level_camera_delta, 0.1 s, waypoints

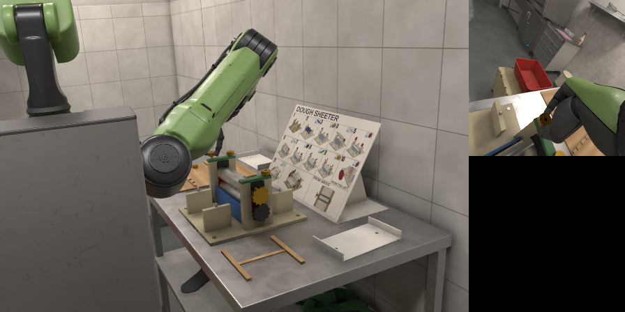R -95 354 1263, -2 100 1, -90 -2 43, 10, tips 14 29 124, 15 64 125, 7 45 63, -11 43 56. Base. Camera 533, -2 28 96, 100 6 0

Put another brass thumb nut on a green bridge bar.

R500501500500500500490t500512497i502488497m500500500r500500500 B500500500
